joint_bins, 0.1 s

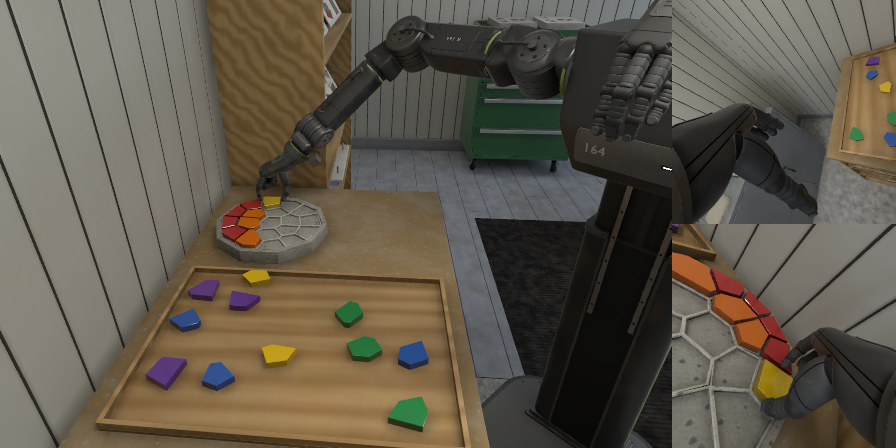R joints 43 96 -88 76 64 -5 47, 377 -703 50, 11 -7 -99, 85 -50 13, 29, tips 13 11 105, 13 66 105, 6 38 52, -8 36 47, -18 35 43. L joints 155 30 -114 121 106 -70 84, 409 43 440, 0 0 -100, -100 0 0, 81, tips 13 10 103, 18 -89 104, 3 -90 105, -11 -90 102, -24 -88 86. Torso joints 764. Base. Camera 925 204 586, -55 -66 -51, -76 65 -1

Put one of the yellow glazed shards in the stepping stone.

123 130 135 131 143 128 112 105 128 127 128 128 129 128 128 128 129 128 128 128 128 128 129 128 128 128 128 128 128 128 255 128 128 128 128 128 128 128 128 128 128 128 128 128 128 128 128 128 128 128
